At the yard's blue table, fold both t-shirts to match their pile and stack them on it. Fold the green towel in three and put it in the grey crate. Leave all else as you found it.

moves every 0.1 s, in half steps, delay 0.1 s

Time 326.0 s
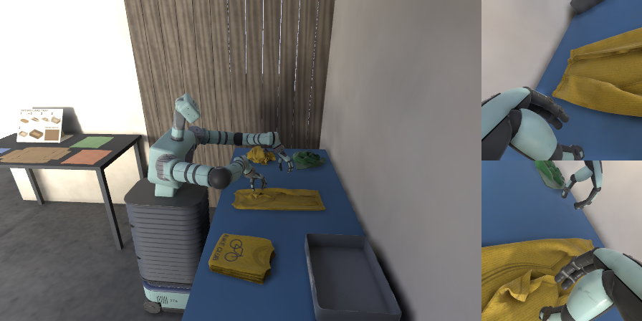C525 R520692574500600501592499540035t512516604i518563605m504563605e476631494 L563687616500600501419499559033t513483604i518438605m503437605e494660681

R497522489500524500500
R497526487500530500500
R497528489498532499500
R498528493498532499500
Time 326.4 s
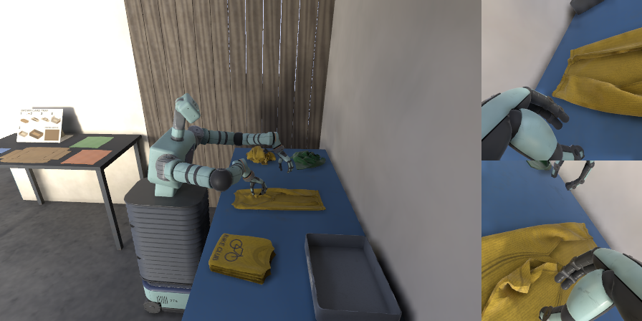C525 R520698571500600501598500521035t512516604i518563605m504563605e477634495 L563687616500600501419499559033t513483604i518438605m503437605e494660681

R499526496500526500500
R498524499500518500500
R498518501500512500500
R499512504500508500500
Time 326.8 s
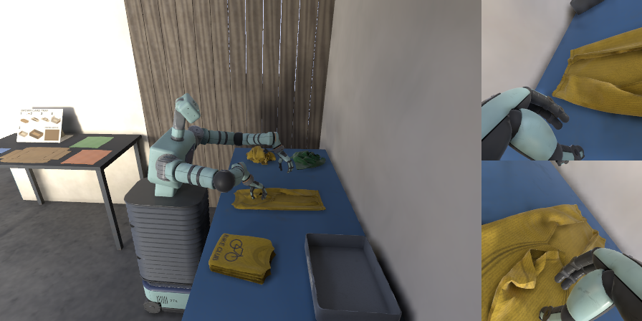C525 R520704570500600500600500504035t512516604i518563605m504563605e479638499 L563687616500600501419499559033t513483604i518438605m503437605e494660681

R501506513
R504500522
R510496532
R513496543
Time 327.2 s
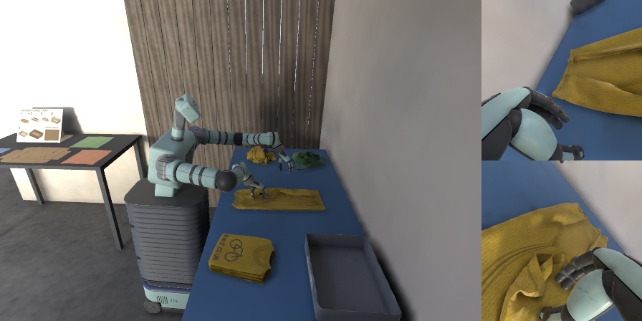C525 R521706574500600500600500501035t512516604i518563605m504563605e481639503 L563687616500600501419499559033t513483604i518438605m503437605e494660681

R516496548
R517496550
R516496548
R513496543
